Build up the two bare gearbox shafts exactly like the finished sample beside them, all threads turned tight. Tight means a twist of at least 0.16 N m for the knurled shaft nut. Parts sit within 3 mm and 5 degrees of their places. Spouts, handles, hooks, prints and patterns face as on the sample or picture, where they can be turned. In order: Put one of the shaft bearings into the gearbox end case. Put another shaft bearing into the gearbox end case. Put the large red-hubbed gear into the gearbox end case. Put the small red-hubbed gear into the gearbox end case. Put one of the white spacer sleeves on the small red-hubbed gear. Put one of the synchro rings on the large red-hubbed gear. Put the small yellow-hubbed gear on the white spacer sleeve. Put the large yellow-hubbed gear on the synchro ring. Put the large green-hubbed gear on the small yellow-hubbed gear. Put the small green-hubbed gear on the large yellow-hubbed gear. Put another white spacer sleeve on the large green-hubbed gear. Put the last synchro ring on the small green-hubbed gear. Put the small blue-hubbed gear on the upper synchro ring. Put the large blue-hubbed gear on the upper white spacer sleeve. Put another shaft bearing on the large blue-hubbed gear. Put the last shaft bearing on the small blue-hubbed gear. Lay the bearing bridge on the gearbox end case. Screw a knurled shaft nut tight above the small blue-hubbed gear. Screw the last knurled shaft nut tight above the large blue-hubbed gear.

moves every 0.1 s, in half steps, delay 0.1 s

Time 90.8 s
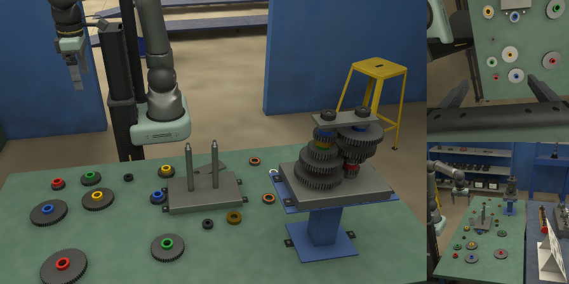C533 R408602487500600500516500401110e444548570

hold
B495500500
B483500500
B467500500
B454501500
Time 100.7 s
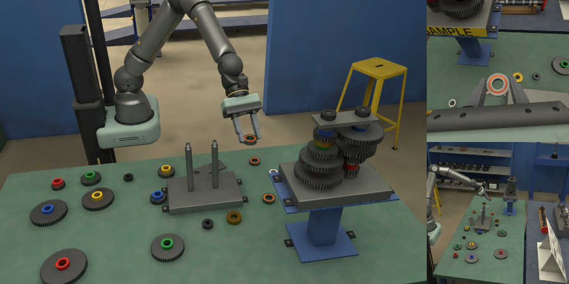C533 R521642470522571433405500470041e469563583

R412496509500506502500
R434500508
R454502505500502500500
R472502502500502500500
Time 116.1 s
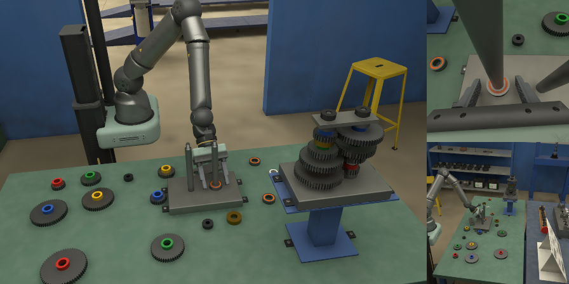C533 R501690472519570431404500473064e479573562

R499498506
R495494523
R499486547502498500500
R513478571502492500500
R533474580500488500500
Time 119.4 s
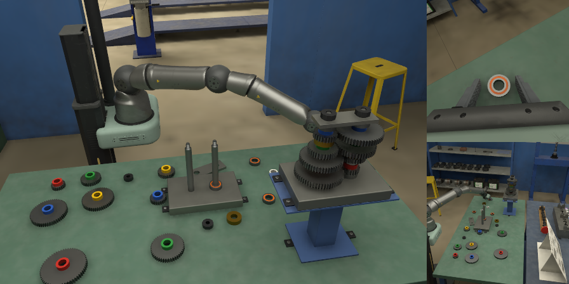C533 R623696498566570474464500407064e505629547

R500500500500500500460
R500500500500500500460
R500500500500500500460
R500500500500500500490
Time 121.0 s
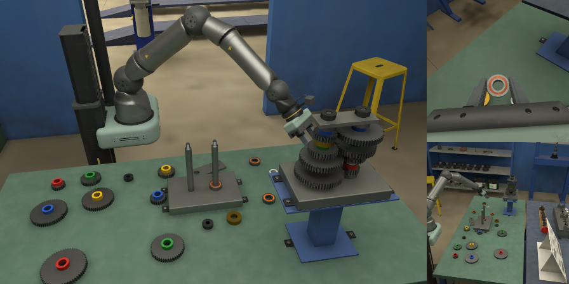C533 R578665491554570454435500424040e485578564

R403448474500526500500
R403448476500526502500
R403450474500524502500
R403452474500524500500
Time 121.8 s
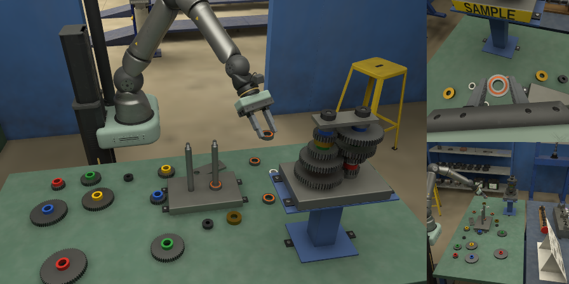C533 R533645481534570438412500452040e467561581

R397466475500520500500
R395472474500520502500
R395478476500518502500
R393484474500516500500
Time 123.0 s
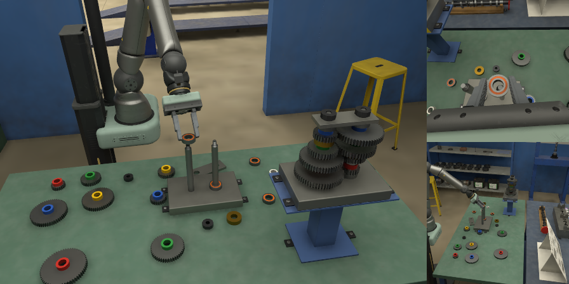C533 R481642469519571432404500473040e443551580

hold
hold
hold
R500514500
R500526502498500500500
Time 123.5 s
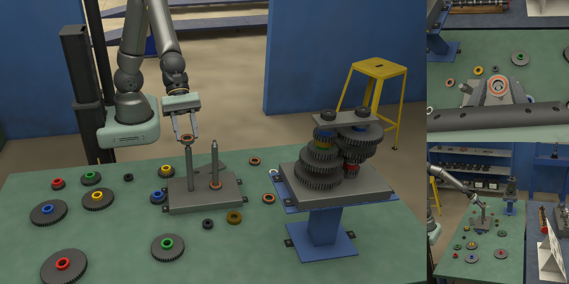C533 R481642469519571432404500473040e444551580

R500530500
R500530500
R500530500
R500526502
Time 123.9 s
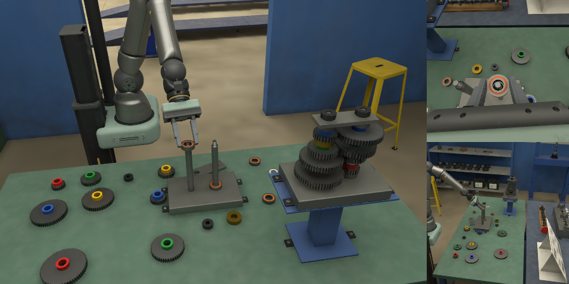C533 R481649469519570431404500473040e448552577

R500522502
R500526502
R500528502
R500530502
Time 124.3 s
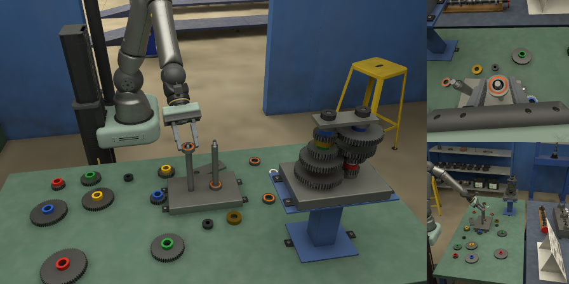C533 R481650469520568430404500473040e449552576

R498532502
R499532504
R499534504
R499538504
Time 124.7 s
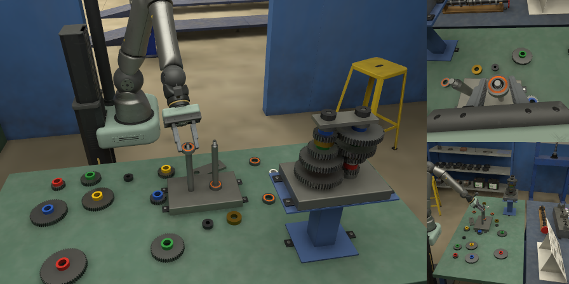C533 R481651469520568429404501473041e450553576

R499536504
R499538504
R499536504
R499536504
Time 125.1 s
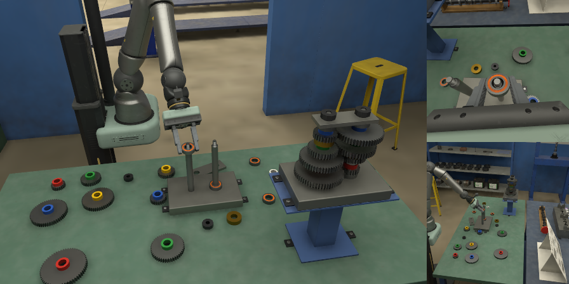C533 R481654469520568429404501473041e451553574

R499536504
R499536504
R499536504
R499538504
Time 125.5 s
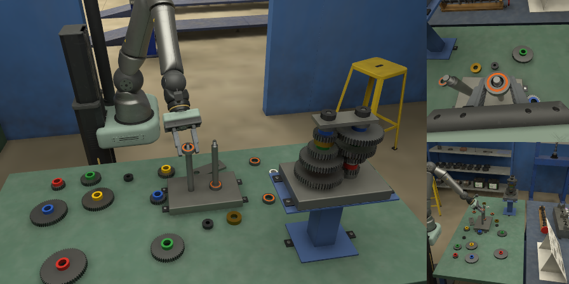C533 R481656469520568429404501473041e452554573

R498534502
R498528502
hold
hold
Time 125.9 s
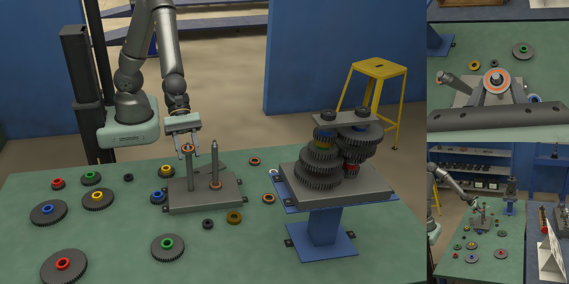C533 R481659469520569430404500473040e453554572

hold
R500520502
R500522502
R500522502
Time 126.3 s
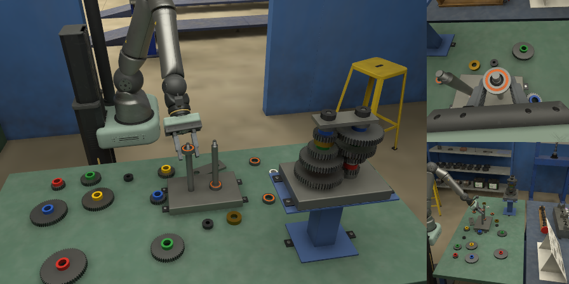C533 R481659469520569430404500473040e453555571

R498522502
R498524502
R498526502
hold
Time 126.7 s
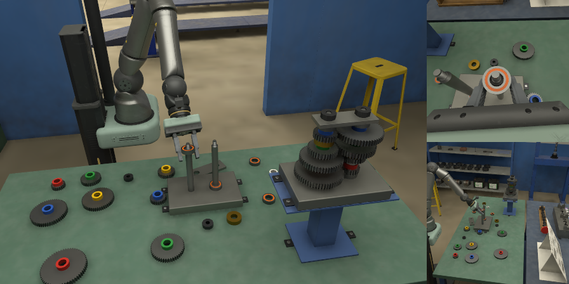C533 R481662470519570431404500473030e454555570

R502504498500500500470
R500500502
R500500500500500500500
hold
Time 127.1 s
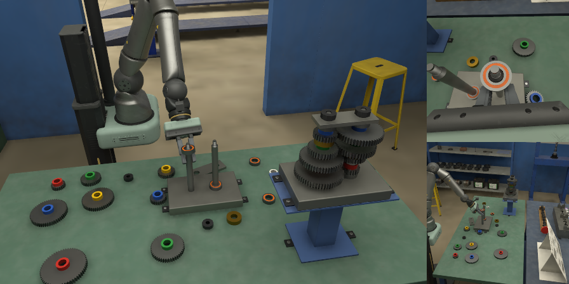C533 R481663470519570431404500473020e455556570

hold
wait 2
R500500500500500500536
hold
hold
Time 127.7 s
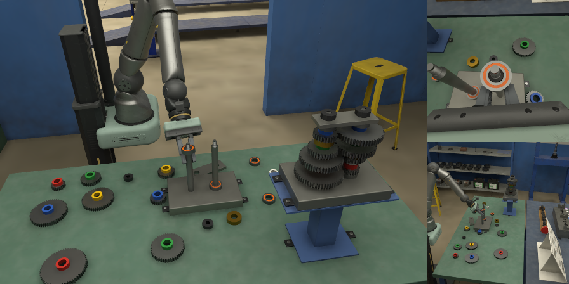C533 R481663470519570431404500473053e455555569

hold
hold
R500500500504500501500
R500496500511500504500
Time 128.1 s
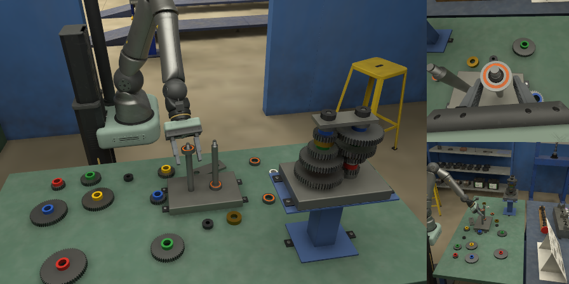C533 R481663470519571432404500473056e454555569

R500490500519500505500
R500486500525502506500
R498482500530502510500
R500480502534500509500
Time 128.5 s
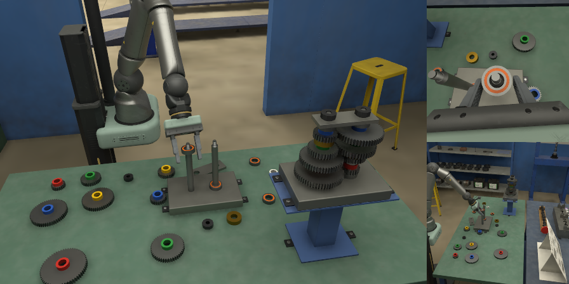C533 R481660470514583446404499474056e447553565

R498480502534500509500
R498480502534500509500
R503480504534500509500
R500478502534500509500
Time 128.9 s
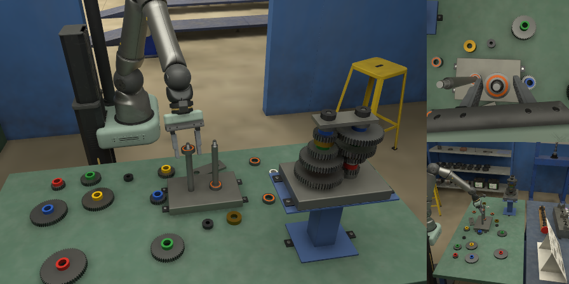C533 R481655470508595469404500474056e445554559

R498478502534500509500
R498480502532500509500
R500484502528500508500
R501486504521500505500
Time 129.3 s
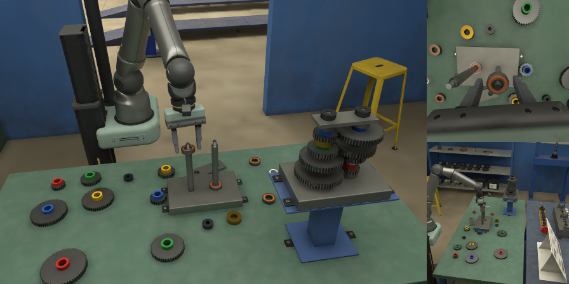C533 R481651471502600493404500474056e449557552

R498490502513500504500
R498494500509500503500
hold
hold
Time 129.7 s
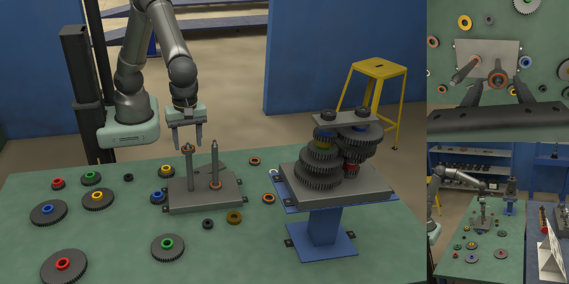C533 R481649471500600500404500473056e450558550

hold
R500500500500500500469
hold
hold
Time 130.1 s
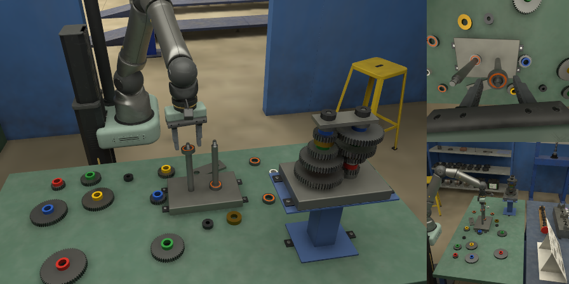C533 R481649471500600500404500473038e450558550

hold
R500504500
R502512502
R502520502
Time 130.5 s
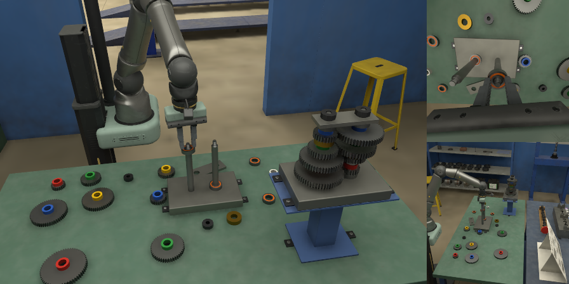C533 R481650471500600500404500473025e450559550

R500520502
R500526502
R500532502
R500538502
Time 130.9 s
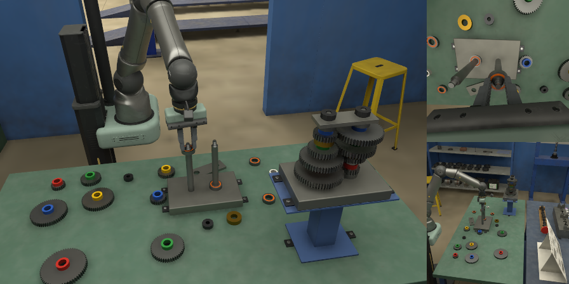C533 R481651471501600499404500474024e451559550

R500542502
R500542502
R500542502
R500540502
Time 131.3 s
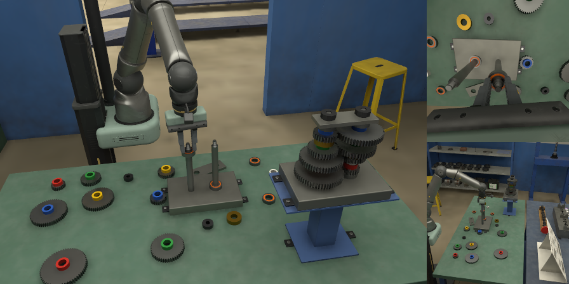C533 R481653471501600499404500473024e451559549

hold
hold
hold
R500532502
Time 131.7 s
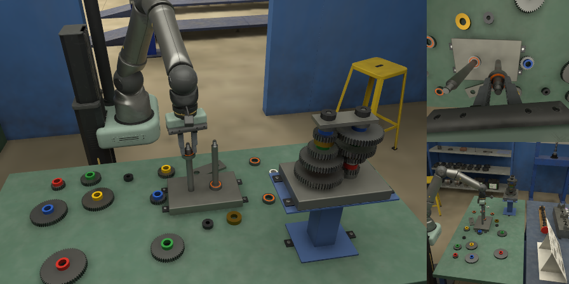C533 R481655471501600499404500473024e452560549

hold
R500522502
R500510502
R500502502
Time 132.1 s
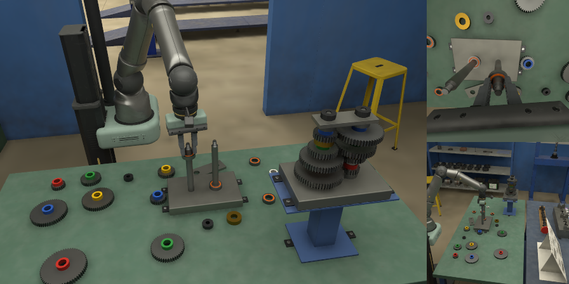C533 R481655471500600500404500473024e452560549

R500496502
hold
hold
hold
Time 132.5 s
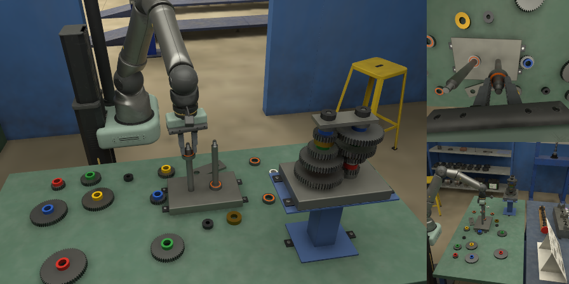C533 R481654471500600500404500473025e452560549

R500500500494500499531
R500500502487500496500
R498498502481500495500
R498498500475500494500
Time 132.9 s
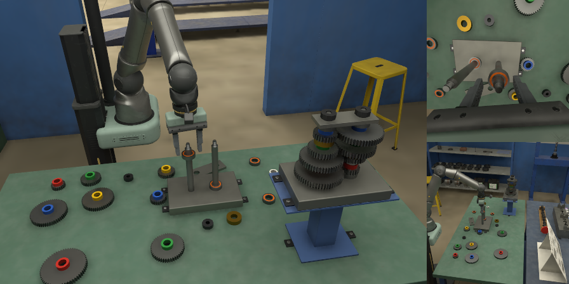C533 R481654471502600491404500473056e449557553

R498498502468500491500
R498496502466500491500
R498496502466500491500
R500498500466500491500
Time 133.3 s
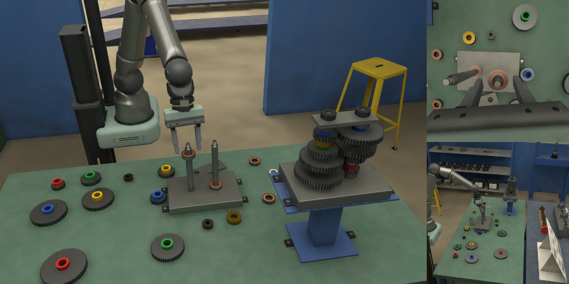C533 R481654472509594467404500473056e442552562

R500502498466500491500
R501504496466500491500
R503506493468500491500
R503508491470500490500
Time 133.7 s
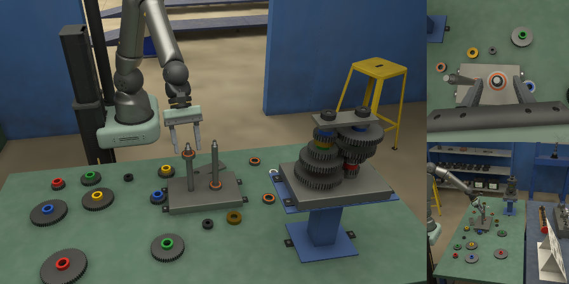C533 R481654471515582444404500474056e441551568

R503510491475500494500
R503506495481500495500
R501502496487500496500
R497502496491500497500
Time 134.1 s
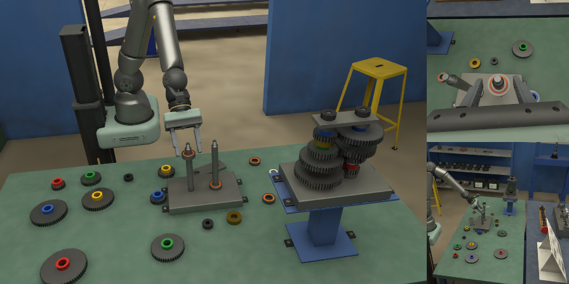C533 R481656470519572433404500473056e450553574

hold
hold
R500500500
hold
R500500500500500500460
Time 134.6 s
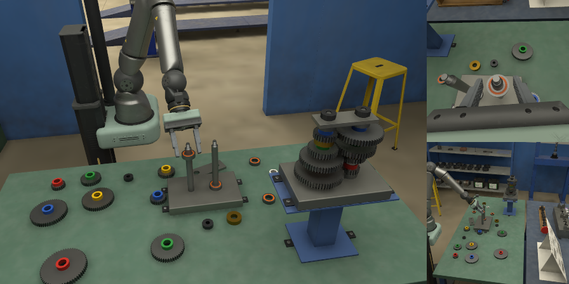C533 R481656469519570432404500473056e452554574

R500500500500500500460
R500500500500500500460
hold
R500502500
R500510502502500502500
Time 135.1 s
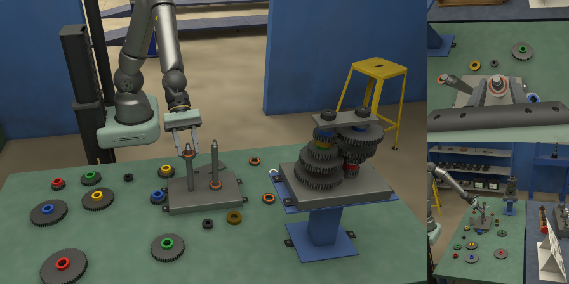C533 R481656469519570432404500473040e452554574

R500518502504500501500
R500524502507500503500
R500526502
R500526502
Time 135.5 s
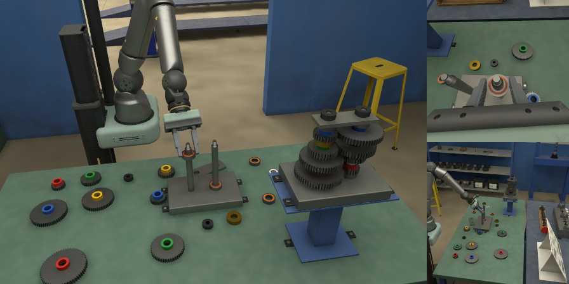C533 R481656469519571432404500473040e452554573

R500528502
R500528502
R500528502
R500528502
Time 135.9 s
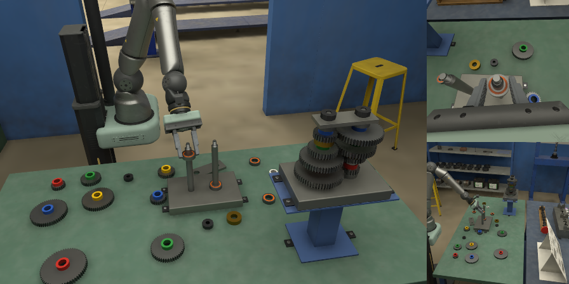C533 R481657469519571432404500473040e453554573

R500528502
hold
R500524502
hold
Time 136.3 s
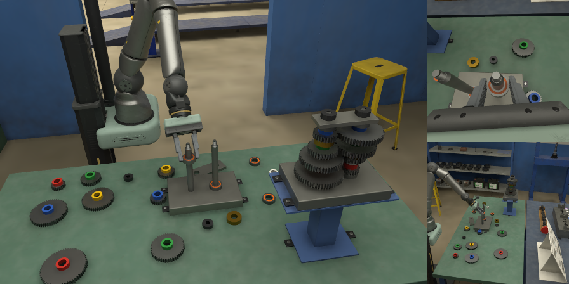C533 R481661469518572433404500473040e454555571

hold
R500510502496500499500
R500522502492500499500
R500536500
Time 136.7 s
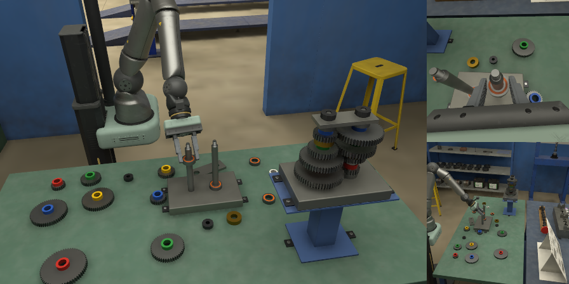C533 R481664469518569430404499474040e459557572

R500548500498500500500
R500568500
R500580502e575556472
R500576500e567554476
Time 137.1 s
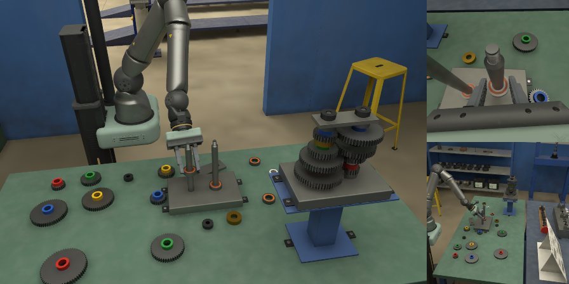C533 R481677469518569430404499474040e472566568

R500560500
R500546500502500500500
R500534502
R498524500502500502500
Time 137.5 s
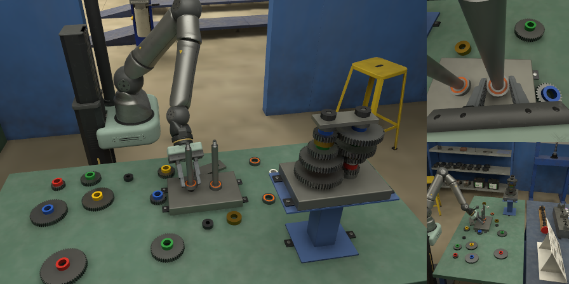C533 R481686469519569430404499474040e480573564

R500526502
R500530502
R500530502
R498528502
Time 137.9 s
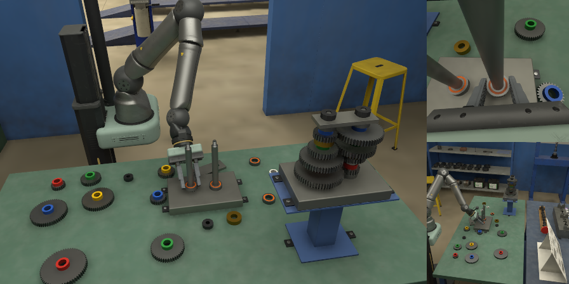C533 R481688469519568429403499474040e482575563

R498528502
R500528502
R500528502507500503500
R498528502
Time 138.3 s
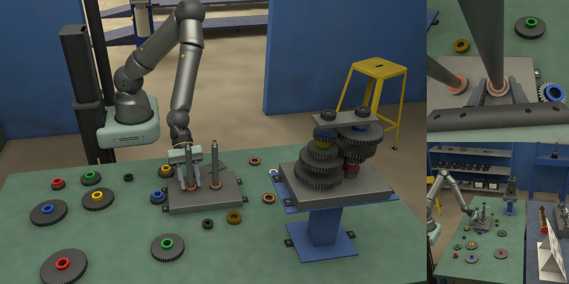C533 R481689469519569430403500474040e482576563

R498528502
R498528502
R500528500
R500522500505500503500
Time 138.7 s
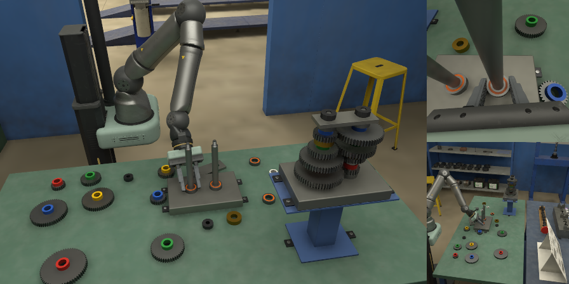C533 R481690469519568430403500474040e483576562

R500514500503500504500
R500510500
R500506500
hold
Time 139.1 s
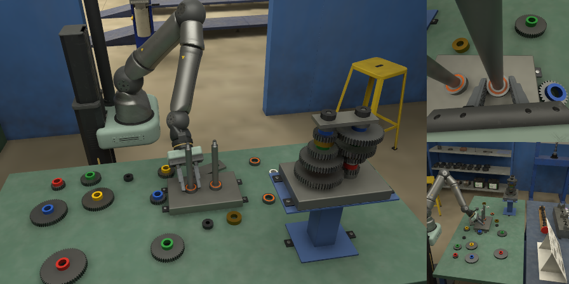C533 R481690469519569430403500474040e482576562

R500506500500500502500
hold
hold
R500500500500500500500
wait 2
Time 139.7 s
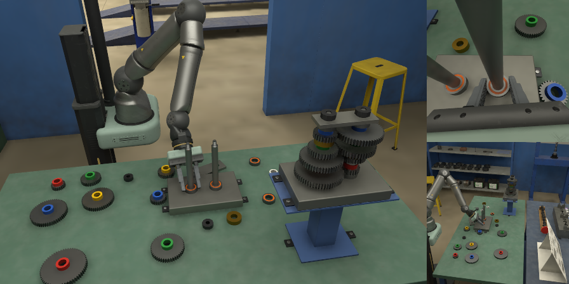C533 R481690469519568430403500474040e482576562

hold
R500500500500500500516
hold
hold
hold
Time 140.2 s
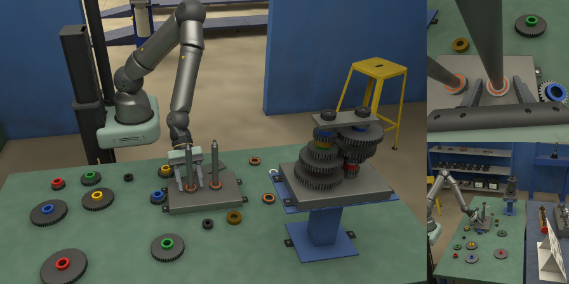C533 R481690469519568430403500474056e482576562

hold
R494496513500500502500
R487490532
R467480546500508502500
R445472549500516500500
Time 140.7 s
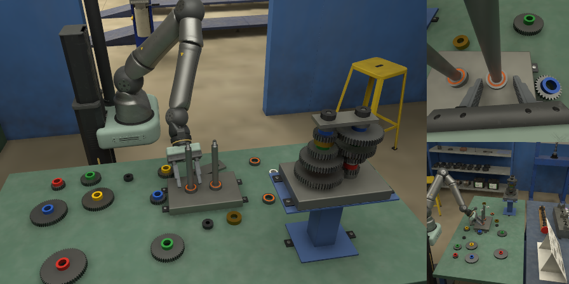C533 R477687475516569429403499476056e480573568

R425472528500524500500
R412478495502532500500
R408488468502538500500
R410494451500538500500
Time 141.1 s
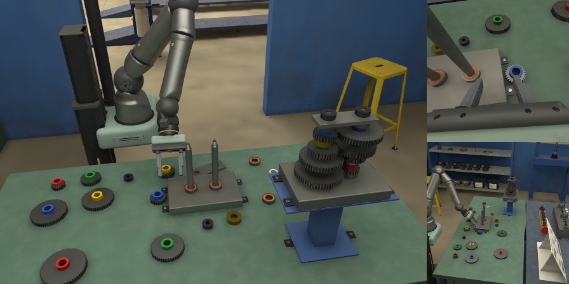C533 R456682475498569428400500503056e476569569

R416496438500538500500
R416496430500538500500
R420498425500536500500
R425498420500534500500
